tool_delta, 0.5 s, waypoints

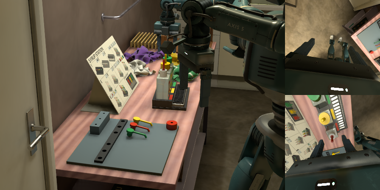R 111 617 2001, 0 100 1, 96 0 -29, 58. L 129 446 1077, 0 100 0, -33 0 95, 110. Base. Camera 884, 0 39 92, 100 0 0

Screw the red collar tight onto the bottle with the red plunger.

R339556598500499431500 L500500500 B500500500
